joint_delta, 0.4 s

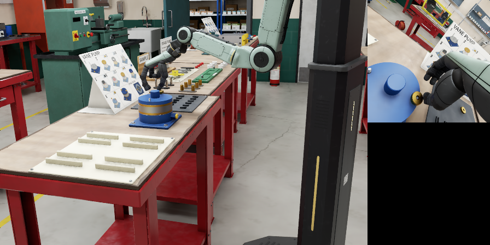R joints -6 3 106 10 -66 -14, 604 106 125, 10 4 -99, 94 33 11, 30, tips 13 37 146, 31 86 150, 9 85 150, -13 48 80. Torso joints 813. Base. Camera -508 1352 490, 58 -76 -30, -80 -60 -2

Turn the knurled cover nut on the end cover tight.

R481479521486499518517t506482503i500500500r500500500
